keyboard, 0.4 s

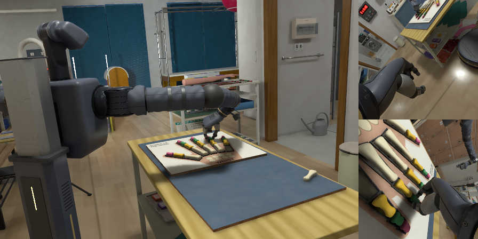R 120 422 1366, -7 92 38, -98 1 -21, 6, tips 16 31 124, 16 60 126, 7 45 63, -10 43 56, -22 42 51. L -703 300 1628, 0 100 0, -100 0 4, 20, tips 15 -23 125, 15 -71 126, 7 -44 74, -10 -41 66, -21 -39 60. Base. Camera 463, -2 23 97, 100 8 0

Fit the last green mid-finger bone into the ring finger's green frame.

R> r8 z10 thumb 0 -10 0 index -1 12 0 middle 0 0 2 ring 0 0 2 little 0 -1 1 L> x1
